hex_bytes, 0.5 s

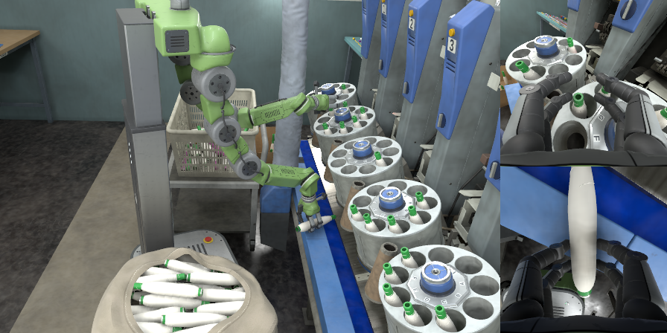R 296 1094 1398, 15 98 9, 50 0 -86, 33, tips 18 -24 146, 18 24 146, -18 23 145, -18 -24 145. L 387 654 1738, 65 20 73, 76 -26 -60, 35, tips 18 26 146, 18 -25 146, -18 -26 147, -18 26 147. Base. Camera 1566, 2 50 87, 100 -3 0

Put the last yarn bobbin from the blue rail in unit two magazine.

7DF74247988488D7DDDB5800800800800800800800800800800800800A538A262D7A56CF86A91380087280D80077C81380078A7FF8008757FF800800800
